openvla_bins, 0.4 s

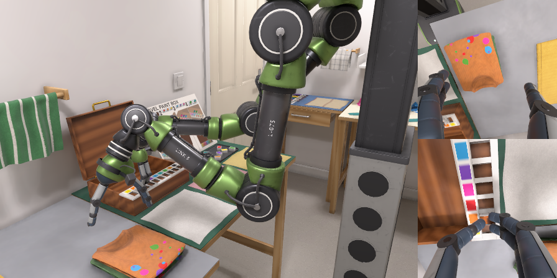R -252 157 1163, 2 94 34, 83 17 -53, 5, tips 0 -12 146, 12 10 146, -12 10 147. L -225 181 826, 2 94 35, -80 22 -56, 126, tips 0 75 145, 12 -74 147, -12 -74 147. Base. Camera 640, -2 -94 -34

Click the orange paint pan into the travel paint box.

128 131 129 128 128 128 10 128 128 128 128 128 128 128 128 128 128 128 128 128 128 128 255 128 128 128 128 128 128 128 128 128 128 128 128
